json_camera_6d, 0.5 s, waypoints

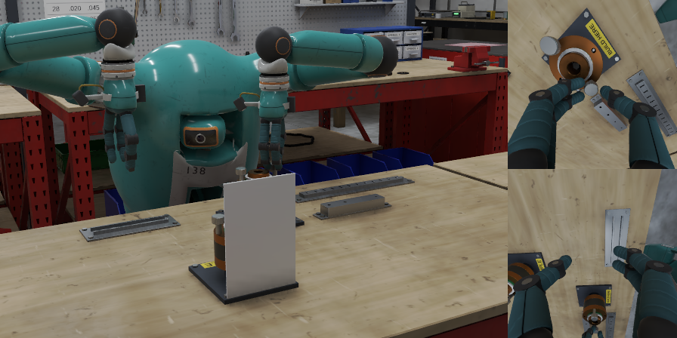R -240 -21 1247, 1 97 25, -45 -21 87, 61, tips 0 -40 146, 12 38 147, -12 38 147. L 44 -18 1389, 2 97 26, 28 -25 93, 22, tips 0 20 146, 12 -19 147, -12 -19 146. Base. Camera 1320, -2 -97 -26
{"right": {"position": [-0.240, -0.021, 1.247], "rotation": [-0.893, 0.123, -0.434, -0.451, -0.215, 0.867], "gripper": 0.061, "thumb": [0.000, -0.040, 0.146], "index": [0.012, 0.038, 0.147], "middle": [-0.012, 0.038, 0.147]}, "left": {"position": [0.044, -0.018, 1.389], "rotation": [-0.961, -0.051, 0.273, 0.277, -0.253, 0.927], "gripper": 0.022, "thumb": [0.000, 0.020, 0.146], "index": [0.012, -0.019, 0.147], "middle": [-0.012, -0.019, 0.146]}, "base": [0.000, 0.000, 0.000]}

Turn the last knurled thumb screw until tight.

{"right": {"position": [-0.240, -0.021, 1.247], "rotation": [-0.893, 0.123, -0.434, -0.450, -0.215, 0.867], "gripper": 0.061, "thumb": [0.000, -0.040, 0.146], "index": [0.012, 0.039, 0.147], "middle": [-0.012, 0.039, 0.147]}, "left": {"position": [0.042, -0.017, 1.389], "rotation": [-0.702, 0.197, -0.684, -0.712, -0.170, 0.681], "gripper": 0.022, "thumb": [0.000, 0.020, 0.146], "index": [0.012, -0.019, 0.147], "middle": [-0.012, -0.019, 0.146]}, "base": [0.000, 0.000, 0.000]}
